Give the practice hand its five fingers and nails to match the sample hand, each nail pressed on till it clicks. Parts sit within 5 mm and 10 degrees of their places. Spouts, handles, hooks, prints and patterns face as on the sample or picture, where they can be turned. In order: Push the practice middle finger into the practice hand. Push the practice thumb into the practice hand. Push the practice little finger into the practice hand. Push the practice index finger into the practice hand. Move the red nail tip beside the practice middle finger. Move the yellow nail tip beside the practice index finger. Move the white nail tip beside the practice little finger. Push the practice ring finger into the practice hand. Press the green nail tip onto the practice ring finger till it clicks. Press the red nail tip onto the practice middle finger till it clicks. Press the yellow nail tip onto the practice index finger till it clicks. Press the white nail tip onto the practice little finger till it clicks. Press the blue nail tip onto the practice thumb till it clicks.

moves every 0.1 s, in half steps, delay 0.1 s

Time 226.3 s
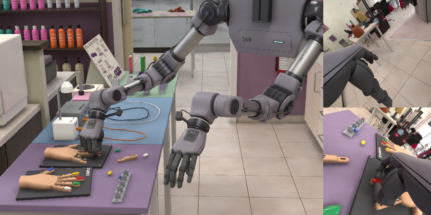C518 R434681679500600495473495404001t515533604i522556607m505543571r489540563l473538557e501619756 L508649564489599491548514587096t515512623i526395624m505394625r484394622l460398603e593619636

R513536508
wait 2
R513532508
R513528506r500500499
R511524507m500500499l500501499
R510522505
R508518506
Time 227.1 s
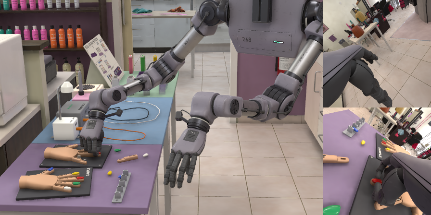C518 R434681679500600496473496404001t515533604i522556607m505543570r489540562l473538556e500618756 L508649564489599491548514587096t515512623i526395624m505394625r484394622l460398603e593619636

R508516504m500500499r500501499
R506514505l500500499
R505510503m500500498r500501498
R505510503l500500499
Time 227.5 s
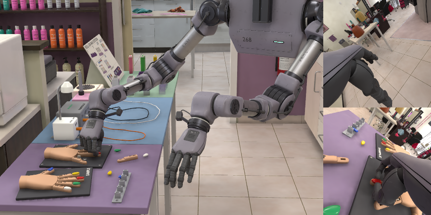C518 R434680679500600496472496404001t515533606i522556608m505543569r488541561l473539555e500618756 L508649564489599491548514587096t515512623i526395624m505394625r484394622l460398603e593619636

R503508503t501504501l500500499
hold
hold
hold
R503506501
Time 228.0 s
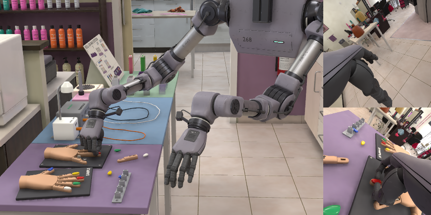C518 R434680679500600496472496404001t515533607i522556608m505543568r488542560l473539554e500618756 L509649564489599491548514587096t515512623i526395624m505394625r484394622l460398603e593619636

R502504499
hold
hold
R500502500
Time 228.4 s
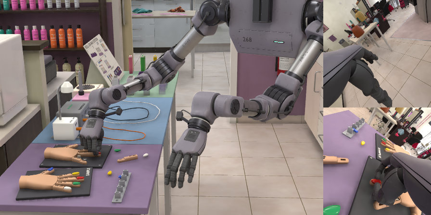C518 R434680679500600496472496404001t515533607i522556609m505543568r488542560l473539554e500618756 L509650564489599491548514587096t515512623i526395624m505394625r484394622l460398603e593619636

R500500500
hold
hold
hold
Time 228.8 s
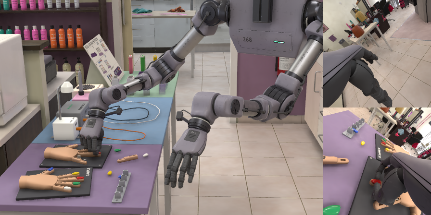C518 R434680679500600496472496404001t515533608i522556609m505543568r488542560l473539554e500618756 L509650564489599491548514587096t515512623i526395624m505394625r484394622l460398603e593619636

hold
R503504501
hold
hold
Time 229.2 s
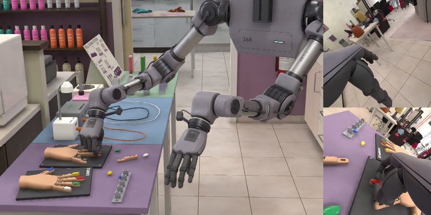C518 R434680679500600496472496404001t515533608i522556609m505543568r488542560l473539554e500618756 L509649564489599491548514587096t515512623i526395624m505394625r484394622l460398603e593619636

hold
R503504501
R505506503
hold
hold
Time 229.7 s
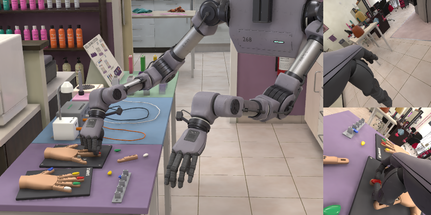C518 R434680680500600496472496404001t515534608i522556609m505543568r488542560l473539554e500618757 L508649564489599491548514587096t515512623i526395624m505394625r484394622l460398603e593619636

hold
R504506501501502497500
R503506501501506496500
R503506501501506496500
R501506502501506496500
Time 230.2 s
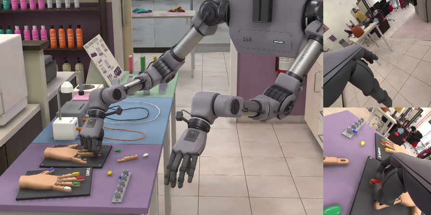C518 R434680679502600496470497405001t515534608i522556609m505543568r488542560l473539554e500618756 L509650564489599491548514587096t515512623i526395624m505394625r484394622l460398603e593619636

R501506502500506494500
R501506502500506494500
R498506501501506496500
R498506501499506496500
